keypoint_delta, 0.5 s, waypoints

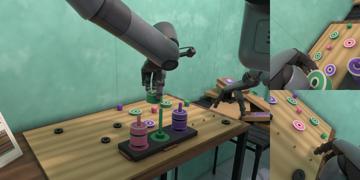R 393 373 908, 0 100 1, -62 0 79, 71, tips 17 -13 122, 29 105 124, 6 44 75, -13 41 66. L 68 256 761, -1 100 0, 24 0 -97, 50, tips 17 -13 124, 27 -79 125, 6 -80 124, -13 -42 57. Camera 447, 0 31 95, 100 0 0

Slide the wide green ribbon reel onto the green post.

R498505499480500526520500475t501523491i498478493m500500500r500500500 L522514483496501514503501486t501486498i499507499m500507498r500500500
